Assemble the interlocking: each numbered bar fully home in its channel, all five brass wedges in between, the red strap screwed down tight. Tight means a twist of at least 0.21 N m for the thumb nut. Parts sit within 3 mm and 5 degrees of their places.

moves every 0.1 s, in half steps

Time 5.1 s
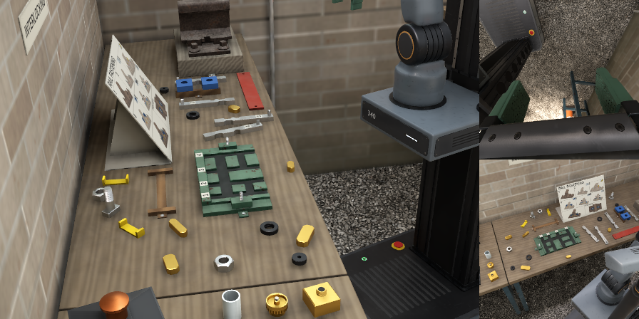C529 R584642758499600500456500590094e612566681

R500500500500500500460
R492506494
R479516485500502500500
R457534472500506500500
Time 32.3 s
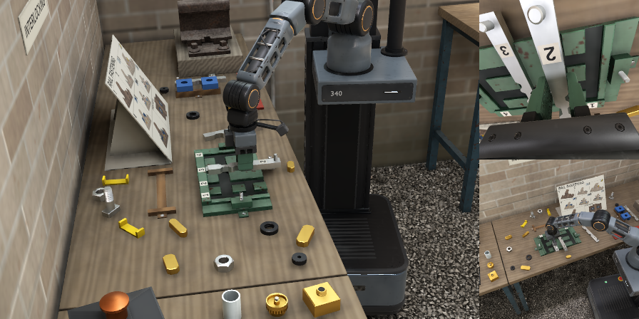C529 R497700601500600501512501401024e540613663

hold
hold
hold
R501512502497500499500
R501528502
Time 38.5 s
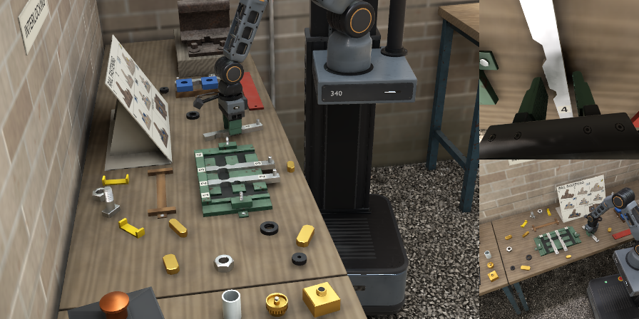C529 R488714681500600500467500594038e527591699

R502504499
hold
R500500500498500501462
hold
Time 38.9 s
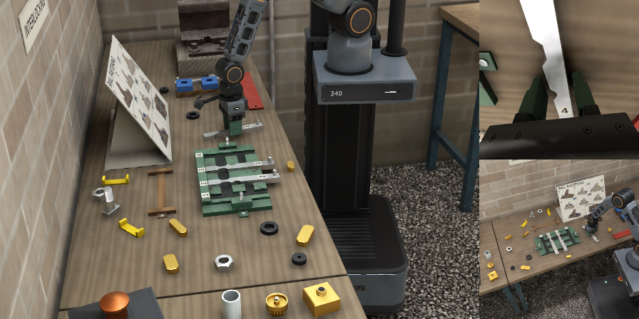C529 R488714681500600500467500594038e527591699

R500500500500500500500
hold
hold
hold
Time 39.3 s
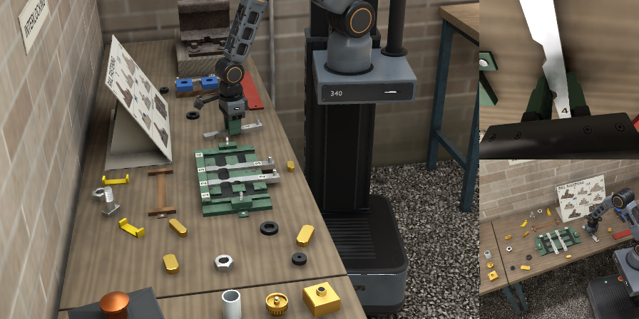C529 R488714681500600500467500594024e527591699

hold
hold
R500480500
R500456500
R500420496
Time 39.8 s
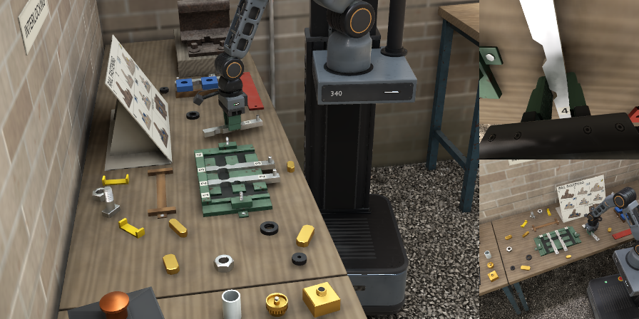C529 R488711680500600500467500594024e528588699

R502396485500502500500
R504410446500510500500
R509442403500516500500
R512480373501518502500
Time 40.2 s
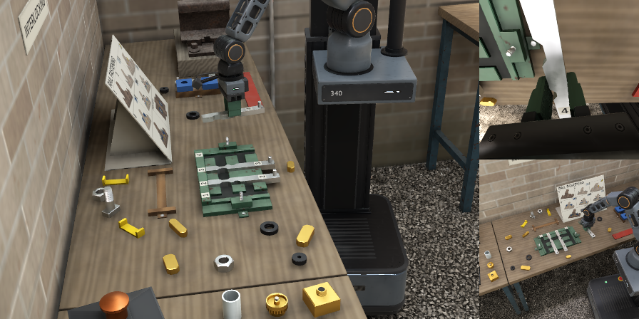C529 R489693667500600500475500597024e538581698

R513504372500518500500
R513522387500518500500
R508526406498516501500
R506524433498510501500
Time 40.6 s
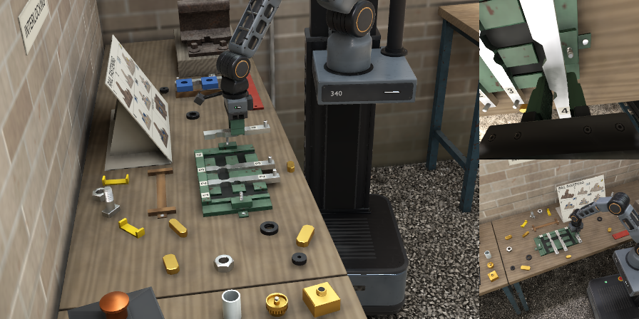C529 R492698644500600500487500599024e538588686

R503516456498506501500
R502508480
hold
R500496500
hold
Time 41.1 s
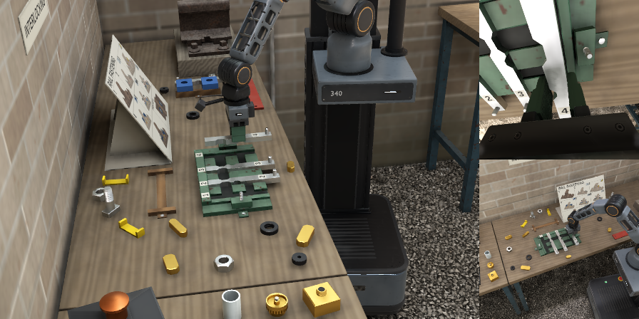C529 R492700640500600500488500599024e537591682

R498498501
R498512501
R497528502499500498500
R498536501
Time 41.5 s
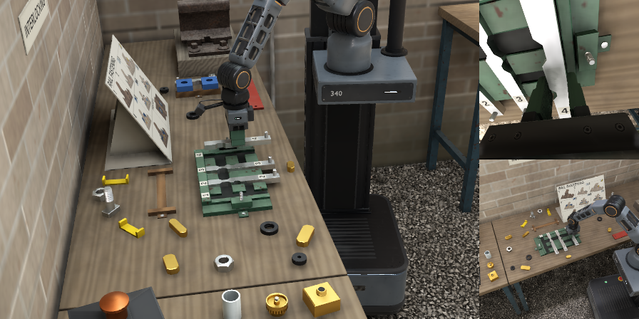C529 R492703641500600500488500599024e536593681

R498534501
R500528500
R498522501
R493514500
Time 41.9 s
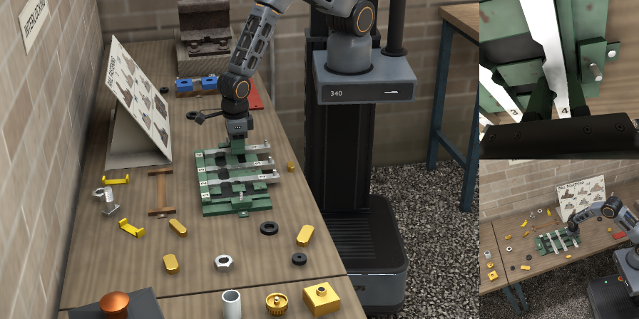C529 R491710641500600499488501599024e533597680

R490506499
R493500500
R496498500
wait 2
R497500499498500501510
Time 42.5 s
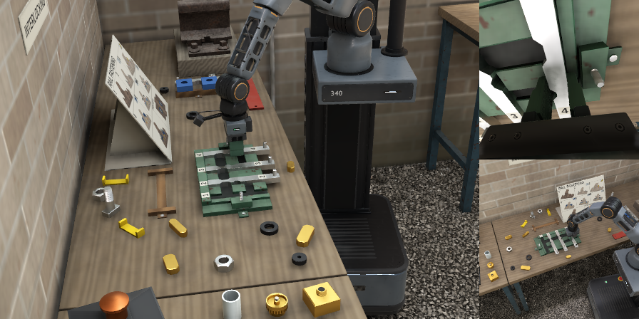C529 R490711641500600500488501599024e533599679

R497500499498500501508
hold
hold
hold
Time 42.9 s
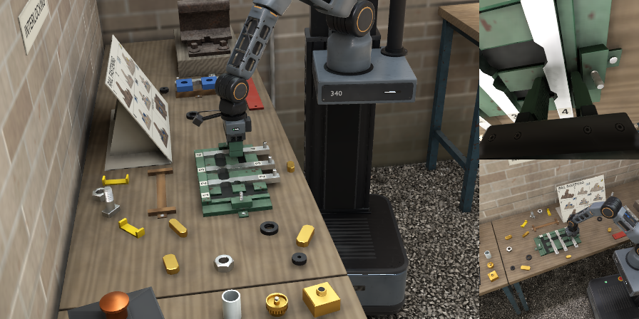C529 R490711640500600499488501599034e532599679

hold
R500500500
hold
hold
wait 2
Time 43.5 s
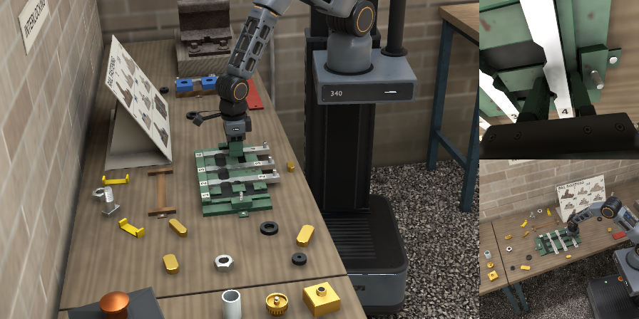C529 R490711640500600499488501599032e532599679

R500480500
R498456501
R497422507500504500500
R493400516502512499522
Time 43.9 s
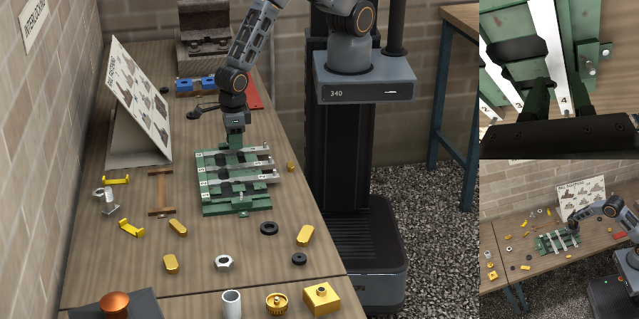C529 R490703641500600499489501599032e535593682

R478402544500532500500
R465424577500552500500
R453458604500570500500
R448484618502580499500
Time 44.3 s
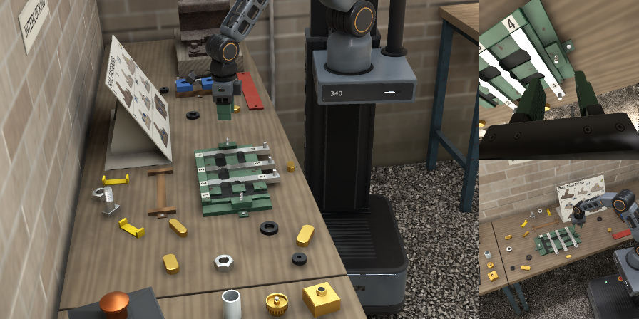C529 R484687652500600499516501599043e537583693

R451500624502584499500
R453502627502586499500
R459500628501586502500
R463500631501588502500
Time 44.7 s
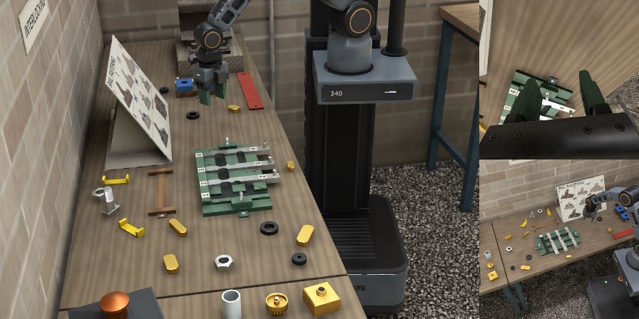C529 R473686681500600499576501565054e533582705

R469500629500586500500
R474500631502586499500
R477502631502586499500
R479504635503586501500
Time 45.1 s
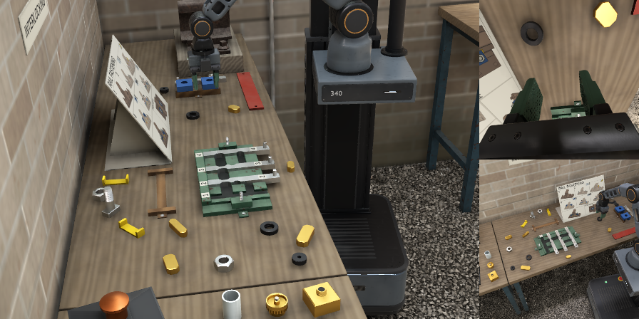C529 R467686709500600499600500508054e531581717

R478508633503582501500
R478510633501580502500
R475514632500578500500
R475518632500576500500
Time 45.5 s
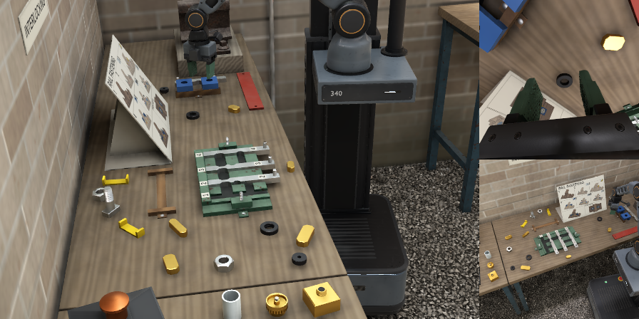C529 R463688733500600500591500458054e527584730

R474522631502574499500
R473526629503570501500
R472532627503568501500
R471536625501566502500
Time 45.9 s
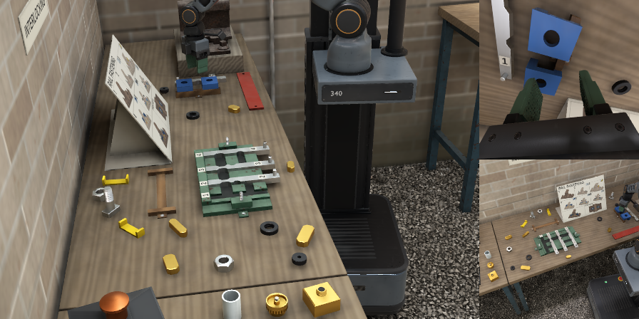C529 R457694764500600500551500414054e522594743

R474538607500556500500
R478536591500546500500
R484528562503532501500
R489520540503520501500
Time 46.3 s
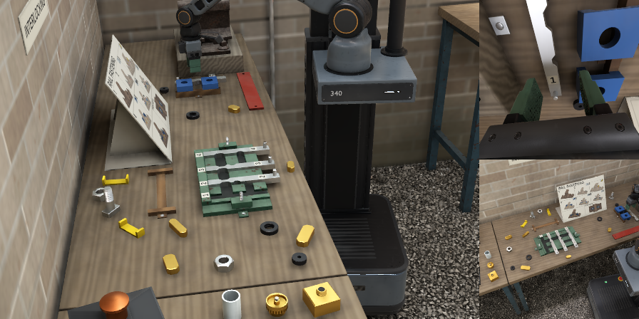C529 R452701784501600500519499402054e518607754

R494510518501510502500
hold
hold
hold
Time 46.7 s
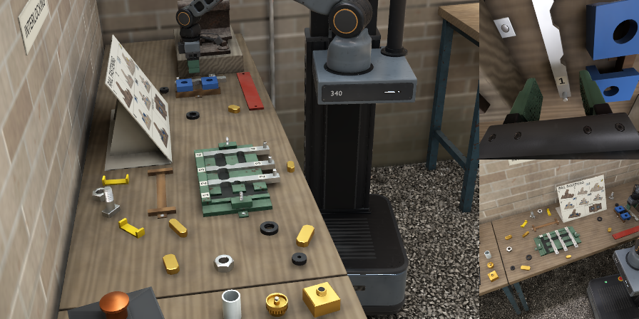C529 R452702786500600500514500401054e518609755

hold
hold
R515502502500498500484
R528506504
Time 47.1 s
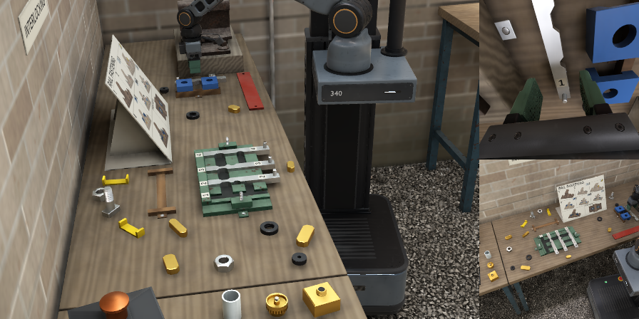C529 R454703786500600500515500401054e518608755

R529524506
R518542503
R508546502
R503536501
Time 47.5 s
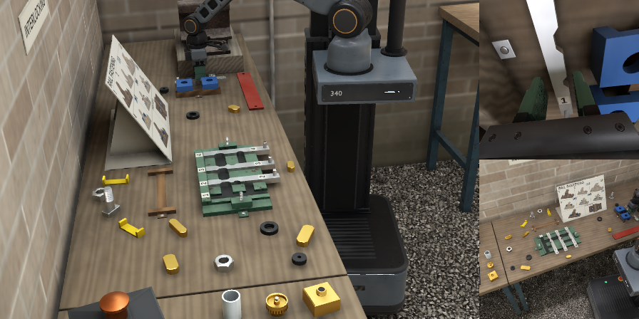C529 R457710787500600500515500401038e518609756

R500528500
R500524500
R500514500
hold
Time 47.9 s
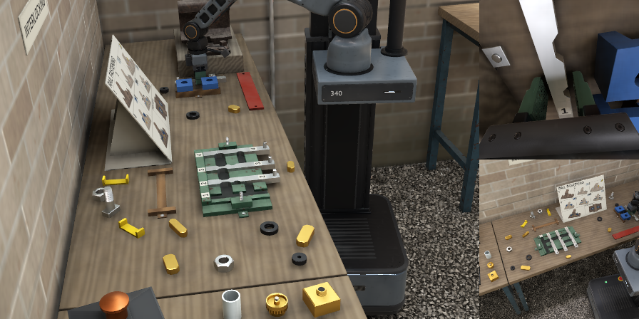C529 R457714787500600500515500401038e517612757

hold
R500500500500500500462
hold
hold
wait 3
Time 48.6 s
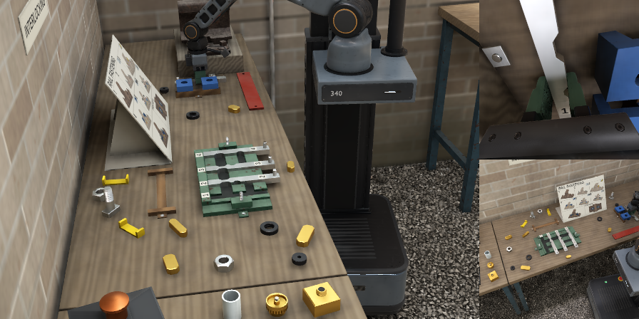C529 R457714787500600500515500401024e517612757

hold
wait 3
R499480498
R499456498
R499420498500498500500
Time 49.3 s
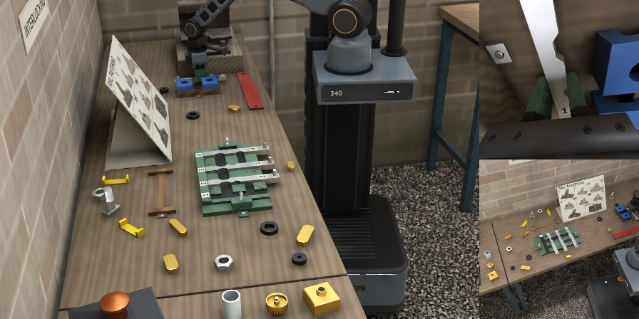C529 R457712787500600500515500401024e518610756

R501396495500492500500
R509398473500470500500
R517414447500444500500
R523440427500424500500
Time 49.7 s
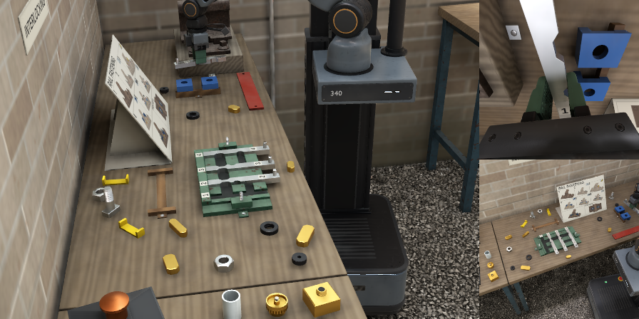C529 R459692781500600500536500407024e524596751

R525458419500416500500
R529470417500412500500
R532476417499410498500
R534482421499410498500
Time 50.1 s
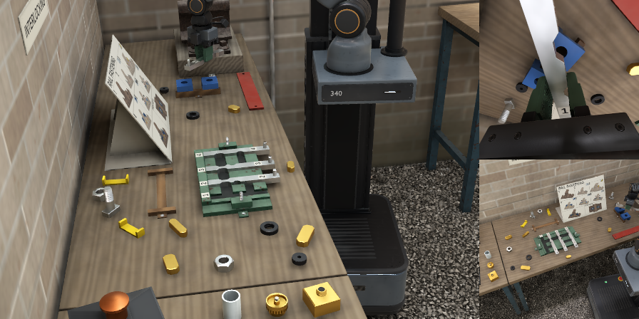C529 R465685764500600500584500446024e530585742

R534490425499414498500
R531502436500424500500
R527512448500436500500
R519520465499456498500
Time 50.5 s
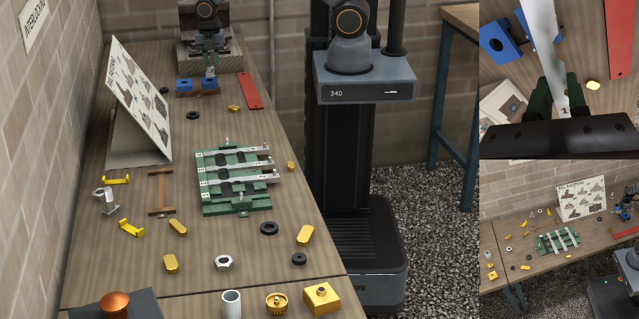C529 R471686751500600501600500499024e534580736

R511520479497476499500
R505514492498490501500
hold
R500496500
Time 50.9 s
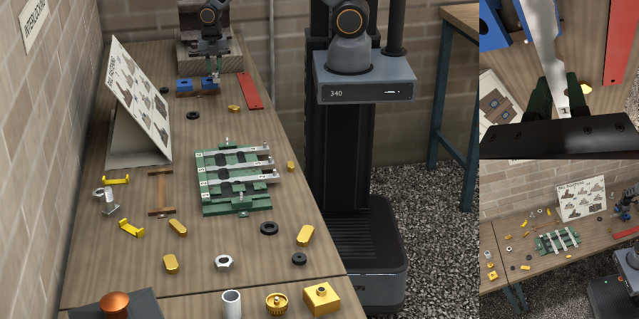C529 R473689748500600500600500510024e533580735

hold
hold
B504500501
B512500501
B521500502
